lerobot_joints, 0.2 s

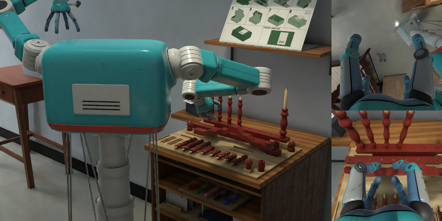R joints 39 66 -68 134 12 -99 -114, 410 -365 143, 62 -44 -65, -78 -32 -54, 38, tips 0 -26 123, 25 0 123, 0 26 123, -26 0 123. L joints 105 70 -65 87 -67 115 -44, 439 312 505, 0 0 -100, 0 -100 0, 126, tips 0 73 123, 73 0 123, 0 -73 123, -73 0 123. Torso joints 498. Base. Camera -1501 -368 746, 95 11 -30, 11 -99 -1
{"right_j1.pos": 39.4, "right_j2.pos": 66.3, "right_j3.pos": -68.3, "right_j4.pos": 134.0, "right_j5.pos": 11.7, "right_j6.pos": -99.5, "right_j7.pos": -113.9, "right_grip.pos": 30, "right_thumb_x.pos": 0.0, "right_thumb_y.pos": -25.6, "right_thumb_z.pos": 122.8, "right_index_x.pos": 25.2, "right_index_y.pos": 0.0, "right_index_z.pos": 123.0, "right_middle_x.pos": 0.0, "right_middle_y.pos": 25.5, "right_middle_z.pos": 123.0, "right_ring_x.pos": -25.6, "right_ring_y.pos": 0.0, "right_ring_z.pos": 123.3, "left_j1.pos": 104.5, "left_j2.pos": 70.3, "left_j3.pos": -64.8, "left_j4.pos": 87.2, "left_j5.pos": -67.0, "left_j6.pos": 114.7, "left_j7.pos": -43.6, "left_grip.pos": 100, "left_thumb_x.pos": 0.0, "left_thumb_y.pos": 72.7, "left_thumb_z.pos": 123.1, "left_index_x.pos": 72.8, "left_index_y.pos": 0.0, "left_index_z.pos": 123.1, "left_middle_x.pos": 0.0, "left_middle_y.pos": -72.8, "left_middle_z.pos": 123.1, "left_ring_x.pos": -72.8, "left_ring_y.pos": 0.0, "left_ring_z.pos": 123.1, "t1.pos": 497.9, "forward.pos": 0.0, "left.pos": 0.0, "turn_left.pos": 0.0}

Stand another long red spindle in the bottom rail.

{"right_j1.pos": 40.8, "right_j2.pos": 64.3, "right_j3.pos": -64.9, "right_j4.pos": 134.0, "right_j5.pos": 23.2, "right_j6.pos": -99.5, "right_j7.pos": -114.7, "right_grip.pos": 30, "right_thumb_x.pos": 0.0, "right_thumb_y.pos": -25.8, "right_thumb_z.pos": 122.9, "right_index_x.pos": 24.6, "right_index_y.pos": 0.0, "right_index_z.pos": 122.5, "right_middle_x.pos": 0.0, "right_middle_y.pos": 25.5, "right_middle_z.pos": 123.1, "right_ring_x.pos": -25.9, "right_ring_y.pos": 0.0, "right_ring_z.pos": 123.4, "left_j1.pos": 104.5, "left_j2.pos": 70.3, "left_j3.pos": -64.8, "left_j4.pos": 87.2, "left_j5.pos": -67.0, "left_j6.pos": 114.7, "left_j7.pos": -43.6, "left_grip.pos": 100, "left_thumb_x.pos": 0.0, "left_thumb_y.pos": 72.7, "left_thumb_z.pos": 123.1, "left_index_x.pos": 72.8, "left_index_y.pos": 0.0, "left_index_z.pos": 123.1, "left_middle_x.pos": 0.0, "left_middle_y.pos": -72.8, "left_middle_z.pos": 123.1, "left_ring_x.pos": -72.8, "left_ring_y.pos": 0.0, "left_ring_z.pos": 123.1, "t1.pos": 497.9, "forward.pos": 0.0, "left.pos": 0.0, "turn_left.pos": 0.0}
